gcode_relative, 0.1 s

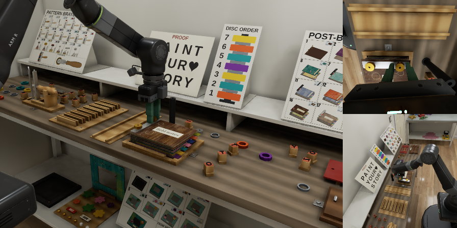R 579 -217 67, 1 0 -100, 100 1 1, 32. Base. Camera -243 -716 462, 82 43 -37, 47 -88 2

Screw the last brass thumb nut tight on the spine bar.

G91 G1 X-0.1 Y0.5 Z0.0 A0.0 B0.1 C12.0 S31.5
